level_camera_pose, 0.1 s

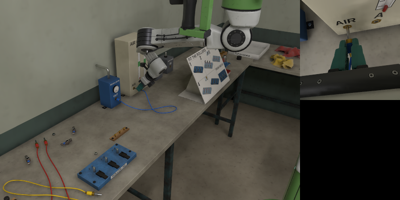R -62 735 1438, -50 79 35, 57 0 82, 12. Base. Camera 798, 0 49 87, 100 0 0
R485684610450579535557500582012 B500500500

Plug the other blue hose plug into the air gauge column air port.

R482683611449579535557500582000
